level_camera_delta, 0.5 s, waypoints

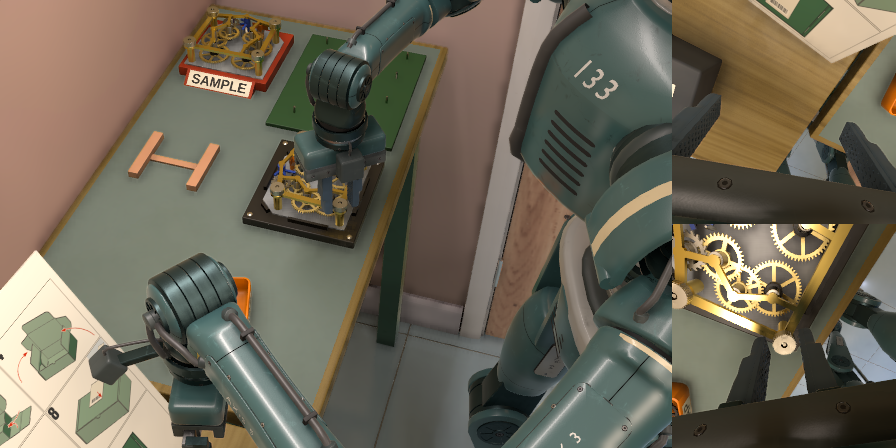R 18 875 855, 2 100 1, 93 -2 36, 28. L -113 803 464, 0 100 0, 3 0 100, 110. Base. Camera 940, 1 73 68, 100 -1 0

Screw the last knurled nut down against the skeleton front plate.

R474455489499453500538 L500500500 B500500500
